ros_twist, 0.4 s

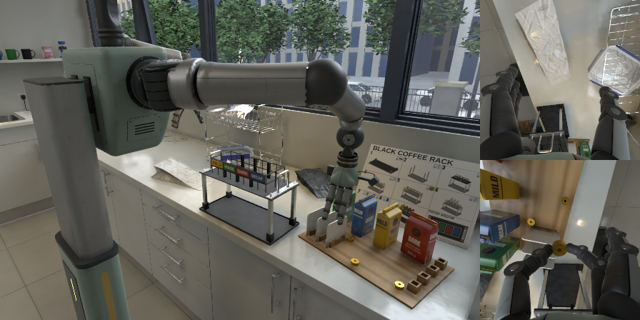R 501 -496 185, 1 0 -100, -99 -13 -1, 18, tips 0 -20 144, 23 78 145, 0 16 146, -23 84 143. L 575 415 310, 0 0 -100, 98 -20 0, 126, tips 0 76 145, 23 -74 147, 0 -74 147, -23 -74 147. Base. Camera -325 -874 661, 66 67 -34, 71 -71 -2

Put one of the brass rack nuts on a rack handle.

right_twist: {linear: {x: -0.007, y: 0.044, z: 0.195}, angular: {x: 0.00, y: 0.00, z: 0.01}}
right_gripper: {position: 0.004}
right_thumb: {thumb_x: 0.000, thumb_y: 0.000, thumb_z: 0.000}
right_index: {index_x: 0.000, index_y: 0.000, index_z: 0.000}
right_middle: {middle_x: 0.000, middle_y: 0.000, middle_z: 0.000}
right_ring: {ring_x: 0.000, ring_y: 0.000, ring_z: 0.000}
left_twist: {linear: {x: 0.000, y: 0.000, z: 0.000}, angular: {x: 0.00, y: 0.00, z: 0.00}}
left_gripper: {position: 0.126}
left_thumb: {thumb_x: 0.000, thumb_y: 0.000, thumb_z: 0.000}
left_index: {index_x: 0.000, index_y: 0.000, index_z: 0.000}
left_middle: {middle_x: 0.000, middle_y: 0.000, middle_z: 0.000}
left_ring: {ring_x: 0.000, ring_y: 0.000, ring_z: 0.000}
cmd_vel: {linear: {x: 0.000, y: 0.000}, angular: {z: 0.000}}
